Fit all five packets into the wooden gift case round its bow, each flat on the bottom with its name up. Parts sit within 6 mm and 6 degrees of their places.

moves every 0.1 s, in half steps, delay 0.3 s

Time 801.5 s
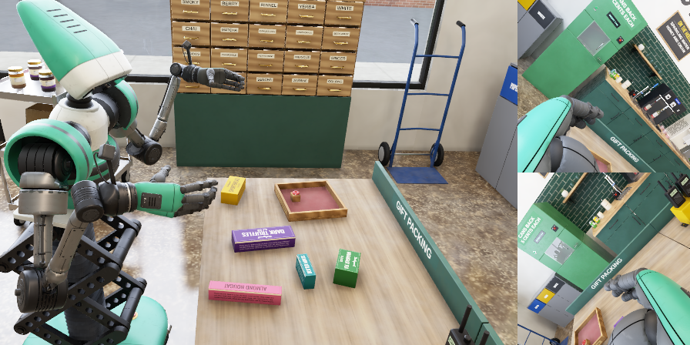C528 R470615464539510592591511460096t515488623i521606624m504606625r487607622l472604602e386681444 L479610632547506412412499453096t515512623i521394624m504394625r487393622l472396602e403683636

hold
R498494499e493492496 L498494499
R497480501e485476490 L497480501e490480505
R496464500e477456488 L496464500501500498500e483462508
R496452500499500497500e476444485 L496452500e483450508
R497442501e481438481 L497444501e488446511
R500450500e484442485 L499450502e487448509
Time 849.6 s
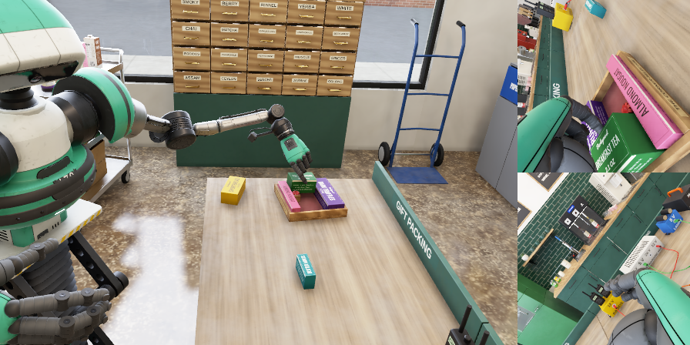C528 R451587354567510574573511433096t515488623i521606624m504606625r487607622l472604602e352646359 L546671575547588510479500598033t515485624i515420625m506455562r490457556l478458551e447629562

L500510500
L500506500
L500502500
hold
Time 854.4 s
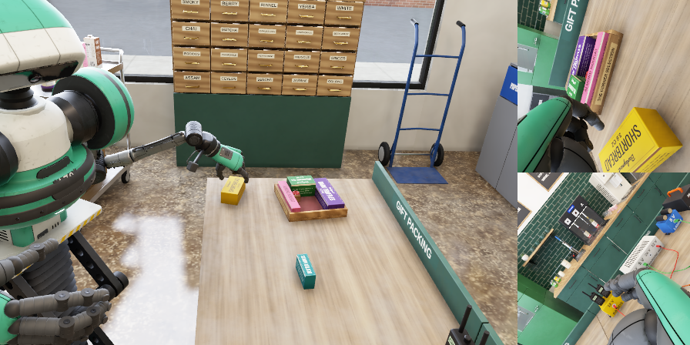C528 R451587354567510574573511433096t515488623i521606624m504606625r487607622l472604602e352646359 L489673569509588546402500520045t515494625i515412625m506456574r490460566l479461559e383653544

L500512500t500501500i500501500m499500500r499500500l500500501e498502496
Lt500494500i500507500m500500499r500500499l500500499e498502499
Lt500501500i500497500m500500501r500500501l500500501
Lt500497500i500505500
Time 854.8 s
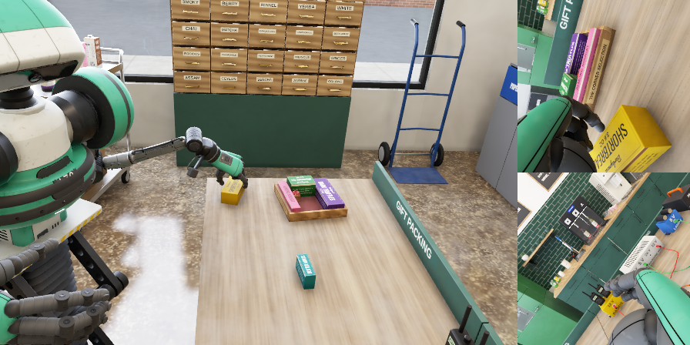C528 R451587354567510574573511433096t515488623i521606624m504606625r487607622l472604602e352646360 L489678569509588546402500520040t515491625i515417625m506456573r490460566l479461559e381653544

Lt500497500i500500499
Li499500500
Lt500496500i500498500
Lt500496500i500507500r500500499l500500499
Lt501490499i502514499m500500497r500500497l501500497
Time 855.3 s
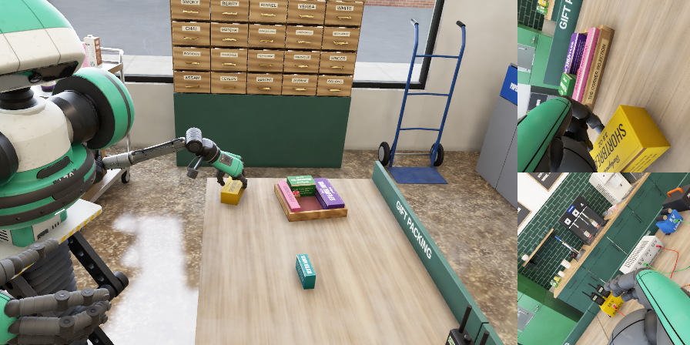C528 R451587354567510574573511433096t515488623i521606624m504606625r487607622l472604602e352646359 L489678569509588546402500520037t515489625i515419625m506456574r490460566l478461560e381653544

Lt501484498i502520498
Li501517498m500500497r500500497
L500490500t501481497i501518497m500500497r500500497l501499497
L501468498m500500497
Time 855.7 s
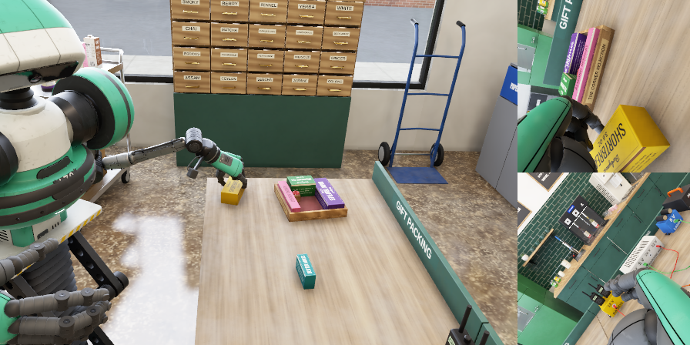C528 R451587354567510574573511433096t515488623i521606624m504606625r487607622l472604602e352646359 L489678569509588546402500520034t515487625i515420625m506456573r490460565l479461558e381653544

L511442498498496499500m500500497r500500497
L524418496498488499500t501483497m500500497r500500497l500500498
L549414491500484500500
L577436483500480500500m500500497r500499497l500500498
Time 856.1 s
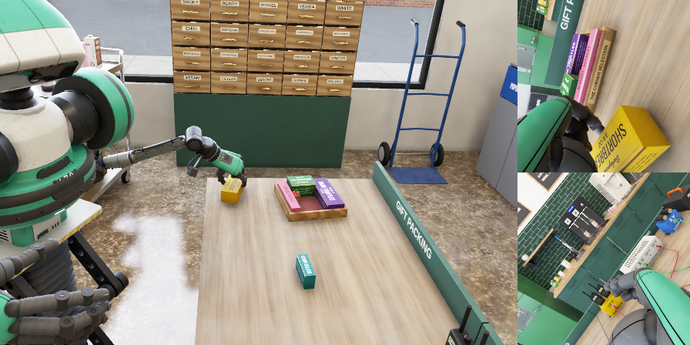C528 R451587354567510574573511433096t515488623i521606624m504606625r487607622l472604602e352646359 L490675569510588546402500520033t515486625i515421625m506456569r490460562l479460555e382653545

L601464477500478500500
L612484475500478500500t501482497m500500497l500499498
L613494476500480500500
L613498476500480500500m500499498r499499499
